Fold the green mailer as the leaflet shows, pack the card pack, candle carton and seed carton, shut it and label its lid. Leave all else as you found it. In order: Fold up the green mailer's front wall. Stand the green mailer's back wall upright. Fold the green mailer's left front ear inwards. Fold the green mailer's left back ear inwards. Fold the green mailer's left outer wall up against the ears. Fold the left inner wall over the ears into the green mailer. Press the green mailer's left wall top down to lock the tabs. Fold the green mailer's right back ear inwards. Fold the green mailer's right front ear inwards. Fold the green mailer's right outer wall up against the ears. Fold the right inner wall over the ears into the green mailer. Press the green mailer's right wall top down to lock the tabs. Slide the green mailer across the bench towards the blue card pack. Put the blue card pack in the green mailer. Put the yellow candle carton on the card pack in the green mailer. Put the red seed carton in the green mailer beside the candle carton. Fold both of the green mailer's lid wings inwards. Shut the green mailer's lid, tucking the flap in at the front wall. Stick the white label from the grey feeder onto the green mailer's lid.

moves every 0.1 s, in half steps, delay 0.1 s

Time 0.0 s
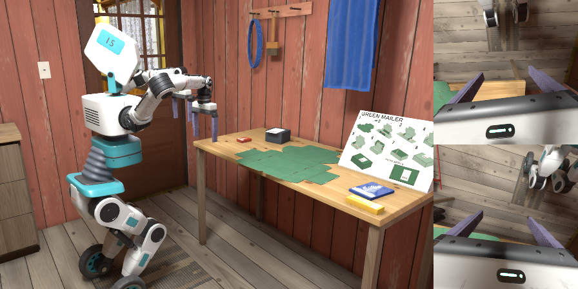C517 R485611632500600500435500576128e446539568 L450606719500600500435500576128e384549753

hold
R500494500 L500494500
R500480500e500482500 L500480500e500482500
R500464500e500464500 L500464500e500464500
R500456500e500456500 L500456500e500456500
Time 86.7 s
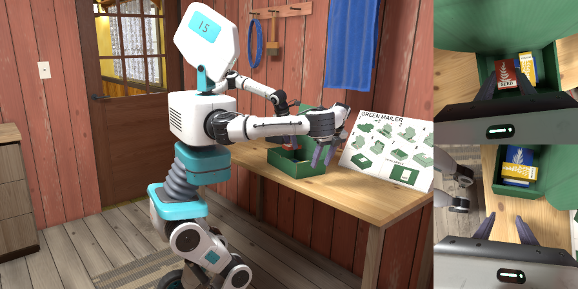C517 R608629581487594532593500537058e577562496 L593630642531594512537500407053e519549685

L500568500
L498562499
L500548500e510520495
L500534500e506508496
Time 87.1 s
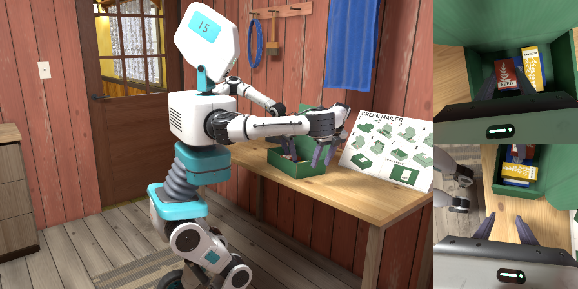C517 R608629581487594532593500537058e577562496 L593644642531594512537500407053e522555685

L500518500e503506499
hold
hold
R520478509499502497492 L498502499500500500514
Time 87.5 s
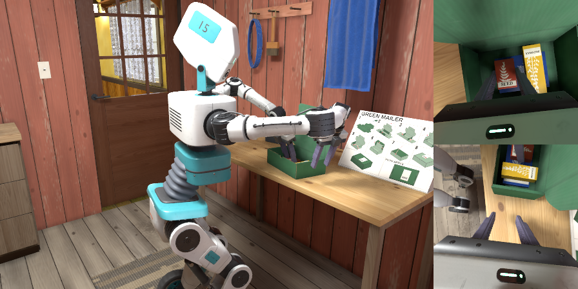C517 R608629581487594532593500537058e577562496 L593646642532594512537500407053e522556684

R541454516498504493500 L498498499
R557432525498506493500 L500476500
R568418531499508496500 L502448501
R566412536504508499500 L500424500
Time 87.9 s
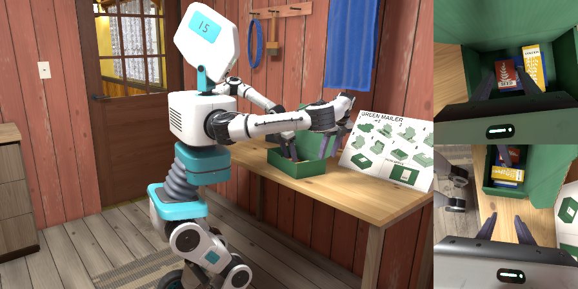C517 R620615586492595531594497533050e580557506 L593640642532594513537500407067e521553685

R558414540508506502500 L499410502499502502500
R542436539508504507500 L498412514500518506500
R528460537510504508500 L492424531503538509500
R516484522507504504500 L484438562503554511500
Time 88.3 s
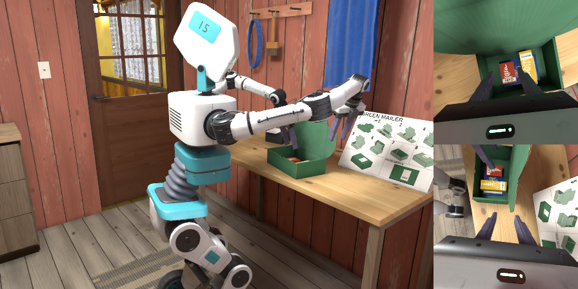C517 R630601595489592538596500529050e581553521 L592622645530595509523502403067e516546688

L478446587500564513500
R500500500 L475452601497570510500
R500500500 L478456604496572507500
L492456601493574502500
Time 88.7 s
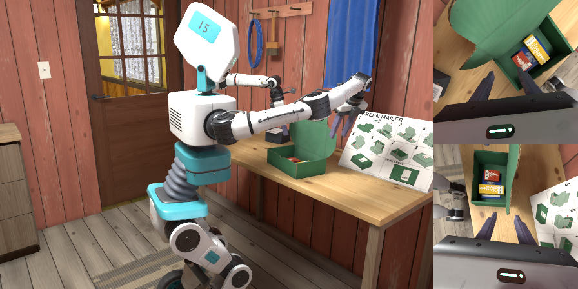C517 R630600596489592539596500528050e581553522 L587611666524597493473500404067e502550701

L508454593492576498500
L524456575492574493500
L536462556491570489500
L538476533490562486500
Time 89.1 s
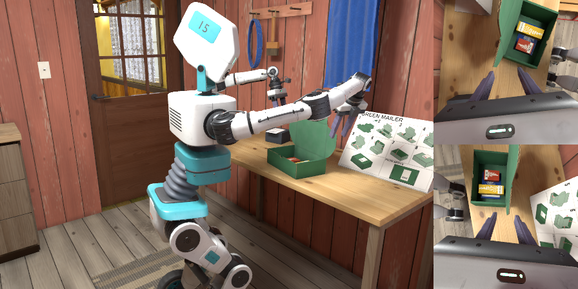C517 R630600596489592539596500528050e581553522 L591601683519594473426496433067e504554701

L529492514490554484500
L518502504496536488500
L508502502
L502500501501502498500
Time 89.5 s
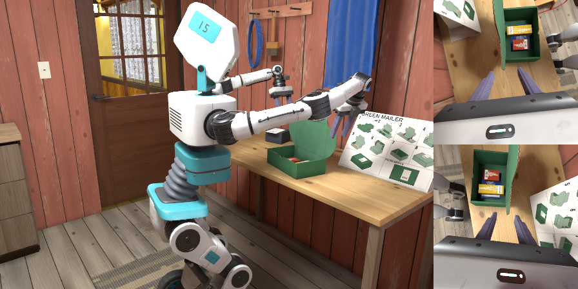C517 R630600596489592539596500528050e581553522 L595600685518591463411500455067e511556697

hold
hold
R498528512500500500490 L505526491500500500473
R494554525 L511554480
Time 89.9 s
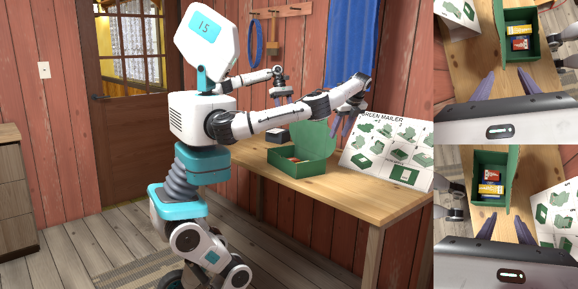C517 R630602597489591539596500528050e582554522 L595602684518591463411500455067e510557697

R493566529 L514566477e501522504
R494556525502498501500 L511556478
R498532514 L505532485
R500510506500500500500 L502512494
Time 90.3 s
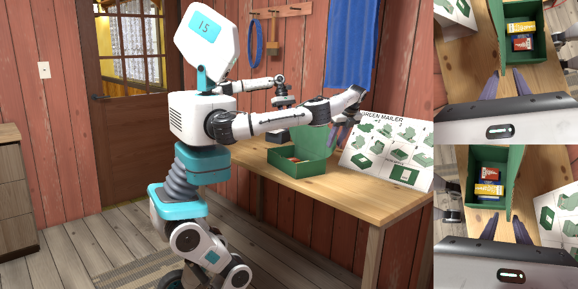C517 R629614602488591539596500529040e583559523 L598614679518591463411500455040e511561698

L499500502500498500500
hold
R501500498 L500500500
hold
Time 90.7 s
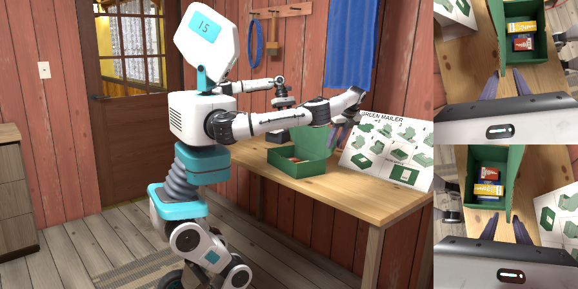C517 R629614602488591539596500529040e583559524 L597614680518591464411500455040e511561698

hold
hold
R500500500500500500460 L500500500500500500460
hold
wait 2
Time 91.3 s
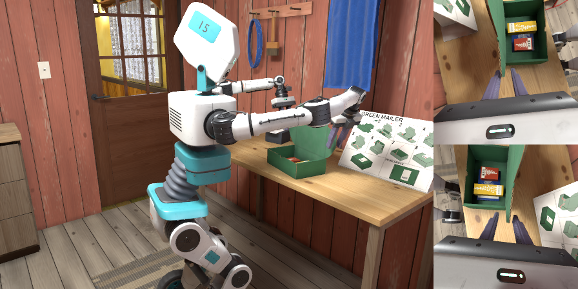C517 R629614602488591539596500529030e583559524 L597614680518591464411500455008e511561698

hold
hold
hold
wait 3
R490500499500524500500 L494500494500478500500
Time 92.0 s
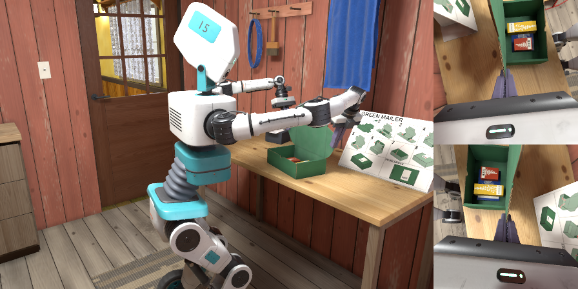C517 R629614602488591539596500529002e583559524 L597614680518591464411500455002e511561698

R480500498500546500500e489476437 L485500489500454500500
R473500500501554498500e487476437 L480500483500446500500
R474500502500554500500e486476453 L481500481499446502500
R475500505499552502500 L483500480499446502500
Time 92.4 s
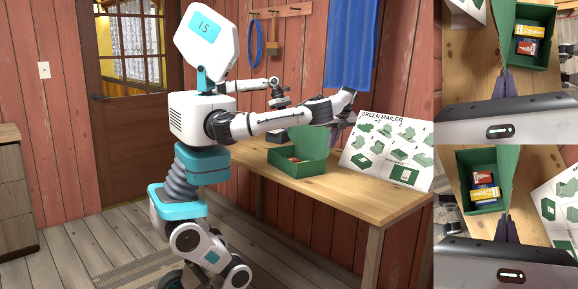C517 R625614601502591541600499497002e580555511 L594614677530591472430501429002e499559706

R475500506499552502500 L486500479499446502500
R476500509499554502500 L488498477499448502500
R477500512499554502500 L491498476499448502500
R479500514499552502500 L494500475499446502500e506468489
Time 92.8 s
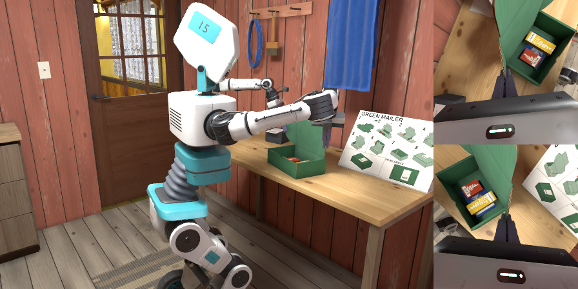C517 R619614603518591537590500457002e578548509 L591614673539591485464500407002e494555707

R479500514499552502500 L495500475499446502500
R482500517499552502500 L498498474499448502500
R483500520499554502500 L500500475499448502500
R485502520500554500500 L502500475500446500500
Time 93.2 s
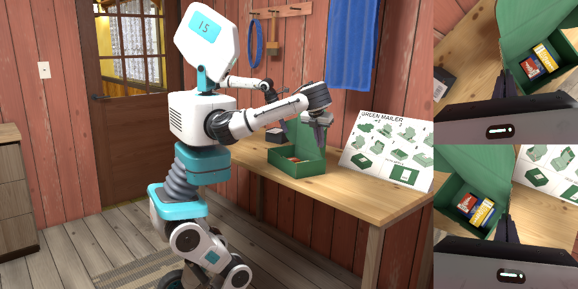C517 R615614606531591527566500425002e577541517 L590614667541591502504500400002e499549703

R486504518501550496500e489466560 L504502476501448496500
R483512513507542485500e486468542 L497510478505458485500
R479520506513530473500 L489518484509470471500
R476530496516516463500 L479528487514484463500
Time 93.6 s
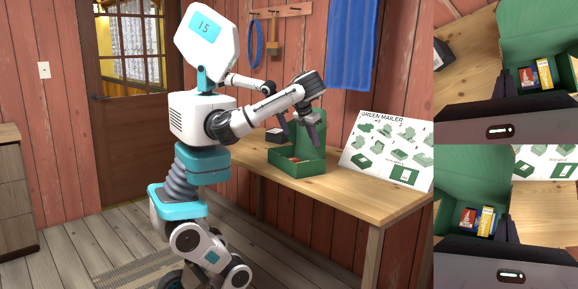C517 R611615609547587518536500407002e574535525 L590615662546587519538500407002e503546699

R478536491516506457500 L477532493518494458500
R478538489517502455500 L479536493519498456500e511526506
R482536492515502461500 L483532494517498461500
R489522496509502478500 L491518495509498478500
